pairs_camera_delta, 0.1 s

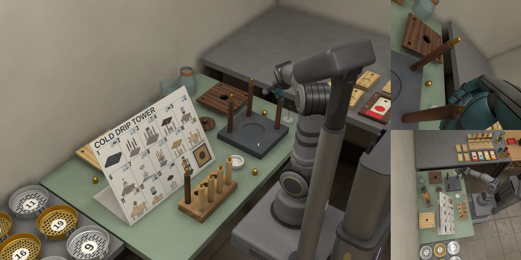R 314 -115 1822, 23 74 64, -12 -63 77, 25, tips 12 20 104, 20 58 106, 5 58 105. Base. Camera 1237, -1 -77 -63

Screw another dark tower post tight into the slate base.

position x=-1 y=+1 z=+0 rotation rx=+1.5 ry=+0.3 rz=-10.8 grip=-1 thumb thumb_x=+0 thumb_y=+0 thumb_z=+0 index index_x=+0 index_y=-1 index_z=+0 middle middle_x=+0 middle_y=+0 middle_z=+0 | base forward=+0 left=+0 turn_left=+0.0
